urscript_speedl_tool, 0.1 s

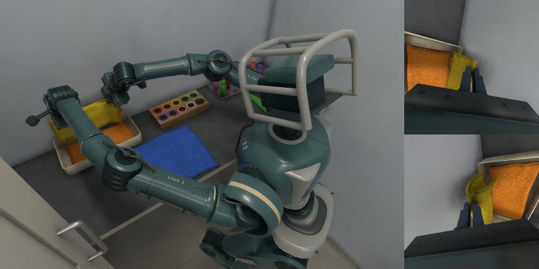R -357 611 729, -54 76 36, 42 61 -67, 6. L -515 611 622, -55 76 35, -43 -61 66, 6. Base. Camera 781, -1 75 67, 100 2 0

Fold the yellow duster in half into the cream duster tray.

speedl(in_tool([0.016, 0.011, 0.066, 0.06, 0.01, -0.03]), a=5) # right
rq_move(239) # right
speedl(in_tool([-0.018, -0.012, 0.065, -0.07, -0.01, -0.04]), a=5) # left
rq_move(238) # left
set_base([0.000, 0.000, 0.00])
